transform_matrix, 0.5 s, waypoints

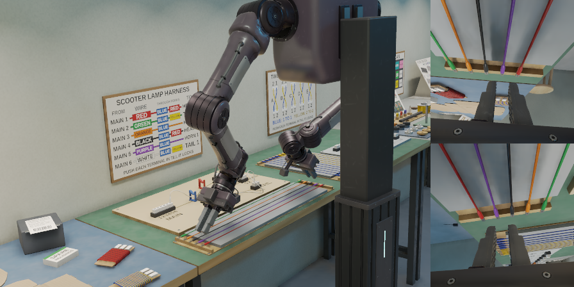R 285 -231 840, 10 -67 -73, 99 9 5, 15. L 204 359 833, -9 70 -71, -99 -13 0, 15. Base. Camera -939 1242 1442, 75 -62 -24, -65 -76 -5
right matrix: -0.032 0.994 0.102 0.285 0.735 0.093 -0.672 -0.231 -0.678 0.054 -0.734 0.840; gripper: 0.015
left matrix: 0.089 -0.992 -0.090 0.204 -0.703 -0.127 0.700 0.359 -0.705 0.002 -0.709 0.833; gripper: 0.015
base: 0.000 0.000 0.000

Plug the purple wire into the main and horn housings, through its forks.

right matrix: -0.085 0.992 0.094 0.280 0.701 0.127 -0.702 -0.238 -0.708 0.007 -0.706 0.830
left matrix: 0.093 -0.992 -0.084 0.204 -0.703 -0.125 0.700 0.359 -0.705 -0.006 -0.709 0.829
base: 0.001 0.000 0.000
